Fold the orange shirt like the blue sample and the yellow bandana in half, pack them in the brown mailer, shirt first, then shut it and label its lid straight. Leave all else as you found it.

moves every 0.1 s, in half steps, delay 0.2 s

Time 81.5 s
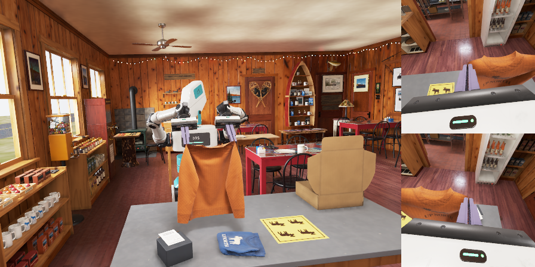C508 R481555553510559420401504490004e426533662 L537555560510559420401496484003e562532681

hold
hold
hold
hold
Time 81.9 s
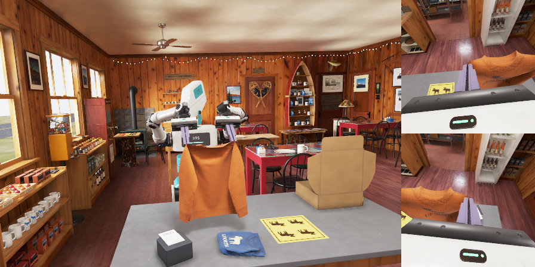C508 R481555553510559420401504490004e426533662 L537555560510559420401496484003e562532681

hold
hold
hold
hold
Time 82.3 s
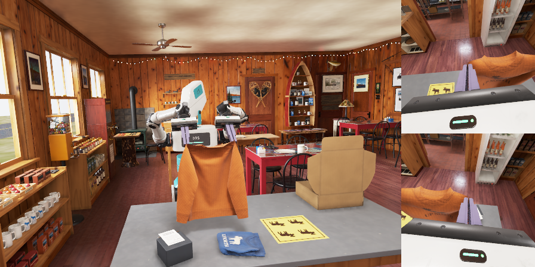C508 R481555553510559420401504490004e426533662 L537555560510559420401496484003e562532681

hold
hold
hold
hold
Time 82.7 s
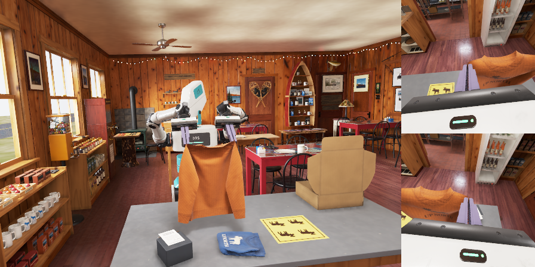C508 R481555553510559420401504490004e426533662 L537555560510559420401496484003e562532681

hold
hold
hold
hold
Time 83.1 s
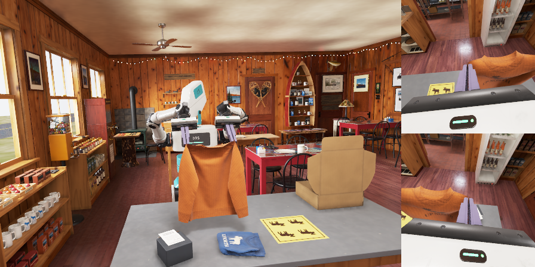C508 R481555553510559420401504490004e426533662 L537555560510559420401496484003e562532681

hold
hold
hold
hold
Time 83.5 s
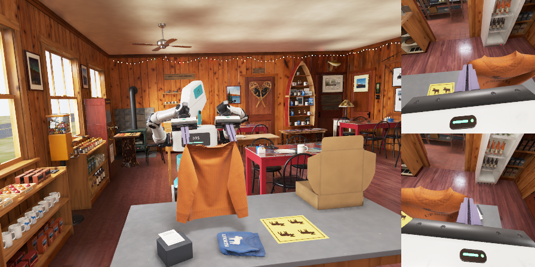C508 R481555553510559420401504490004e426533662 L537555560510559420401496484003e562532681

hold
hold
hold
hold
